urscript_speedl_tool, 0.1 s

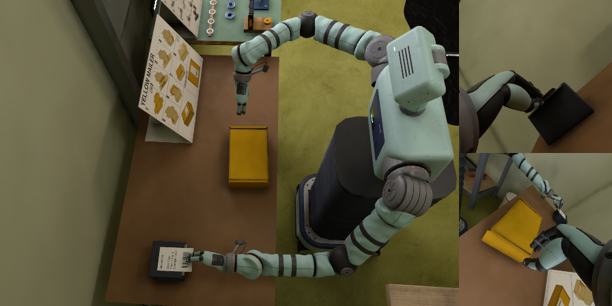R 1 1210 753, 0 100 0, -20 0 -98, 23, tips 12 21 104, 17 57 105, 4 57 106. L -177 1281 221, -84 55 4, 55 84 -3, 0, tips 13 -36 104, 18 -44 106, 4 -45 105. Base. Camera 2183, -4 90 43, 100 4 0

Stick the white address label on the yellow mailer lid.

speedl(in_tool([-0.005, -0.001, 0.003, 0.00, 0.00, 0.00]), a=5) # right
rq_move(180) # right
set_thumb([0.000, 0.000, 0.000]) # right
set_index([0.000, 0.000, 0.000]) # right
set_middle([0.000, 0.000, 0.000]) # right
speedl(in_tool([-0.007, -0.086, -0.066, -0.09, 0.00, 0.00]), a=5) # left
rq_move(254) # left
set_thumb([0.000, 0.000, 0.000]) # left
set_index([0.000, 0.000, 0.000]) # left
set_middle([0.000, 0.000, 0.000]) # left
set_base([0.000, 0.000, 0.00])
